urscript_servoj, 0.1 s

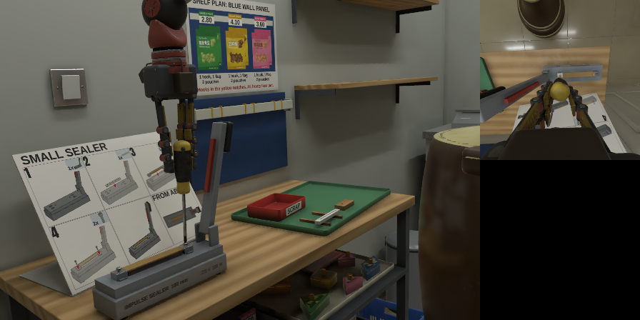R joints -40 22 31 82 0 45 -162, 502 391 242, -1 0 -100, -36 93 0, 31. Torso joints 354. Camera -318 636 380, 90 -41 -17, -42 -90 -5
servoj([-0.6897, 0.3916, 0.5475, 1.4298, 0.0051, 0.7779, -2.8276])
rq_move(195)
set_torso([0.354])

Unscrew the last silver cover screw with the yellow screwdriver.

servoj([-0.6909, 0.3957, 0.5442, 1.4249, -0.0012, 0.7888, -2.3420])
rq_move(213)
